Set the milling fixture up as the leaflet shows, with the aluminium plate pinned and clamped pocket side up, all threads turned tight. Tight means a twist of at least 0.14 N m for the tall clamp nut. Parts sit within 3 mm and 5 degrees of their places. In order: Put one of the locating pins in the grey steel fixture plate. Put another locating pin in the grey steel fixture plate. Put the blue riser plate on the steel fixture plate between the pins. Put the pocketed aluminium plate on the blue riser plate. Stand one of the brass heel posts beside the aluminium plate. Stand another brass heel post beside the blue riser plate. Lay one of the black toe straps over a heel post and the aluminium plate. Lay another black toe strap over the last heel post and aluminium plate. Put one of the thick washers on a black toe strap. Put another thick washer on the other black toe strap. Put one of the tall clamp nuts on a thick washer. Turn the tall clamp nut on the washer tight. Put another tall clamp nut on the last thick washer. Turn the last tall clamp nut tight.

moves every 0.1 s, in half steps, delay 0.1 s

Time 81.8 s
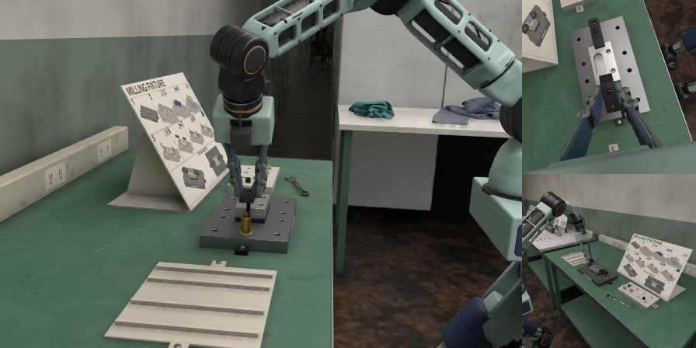C514 R496569502507587550599500488025e558476515

R500508500
R501510501
R500510500
R500510500
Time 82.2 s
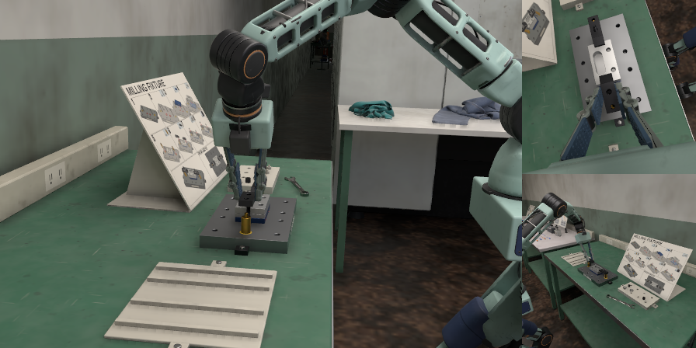C514 R496570502507587549599500488025e557478516

R500510500
R500510500
R500510500
R501510499
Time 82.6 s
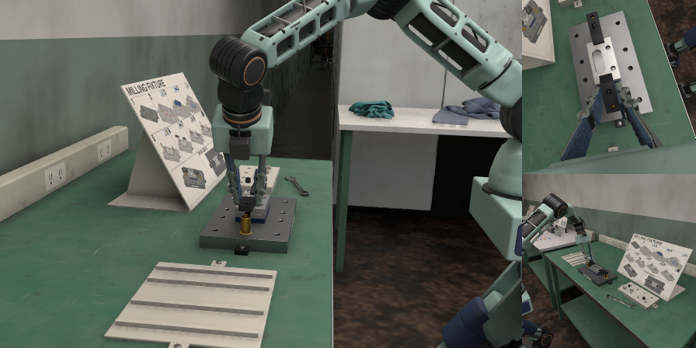C514 R496573502507587549599500488025e556478516

R501510499
R500510500
R500510500
R500506500
